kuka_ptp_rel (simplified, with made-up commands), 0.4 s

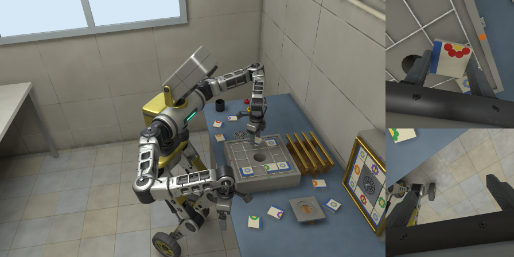R joints 93 59 -81 92 92 -101 14, 467 -326 156, 0 0 -100, 33 -94 0, 110. L joints 106 49 -100 120 100 -87 -112, 372 170 127, 0 0 -100, 3 100 0, 55. Torso joints 322. Base. Camera 828 -993 1161, -46 64 -61, 84 53 -8

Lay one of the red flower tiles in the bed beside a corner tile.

R: PTP_REL {A1 0.09, A2 -0.04, A3 0.03, A4 -0.03, A5 0.04, A6 -0.11, A7 0.01}
L: PTP_REL {A1 -0.39, A2 -8.17, A3 0.93, A4 -2.60, A5 0.93, A6 0.69, A7 -11.21}
L: GRIP(45.1)
